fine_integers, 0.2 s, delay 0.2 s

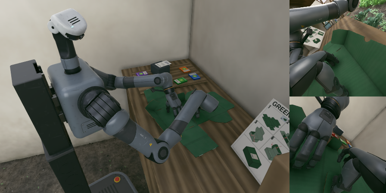R 627 -134 851, 11 21 -97, 45 86 23, 27, tips 17 16 108, 27 75 109, 6 44 75, -13 40 67. L 512 -76 838, 1 -2 -100, 7 100 -2, 83, tips 17 3 123, 28 -96 125, 6 -97 125, -17 -97 121. Base. Camera -70 -776 1613, 41 71 -57, 84 -53 -6
62734,-13439,85054,7231,29754,3500,2678,1733,1636,10836,2659,7537,10882,560,4392,7482,-1308,4000,6666,51247,-7572,83805,1055,31320,-272,8324,1655,321,12345,2807,-9597,12472,560,-9709,12451,-1708,-9692,12085,0,0,0

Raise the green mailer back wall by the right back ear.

62935,-17832,87219,7233,29758,3173,1546,1830,2630,10587,2590,6637,10633,560,4392,7282,-1308,3999,6466,51315,-7560,82973,1134,31380,-186,7951,1533,-135,12423,2857,-9611,12470,560,-9975,12506,-1688,-9683,12056,1,0,-1
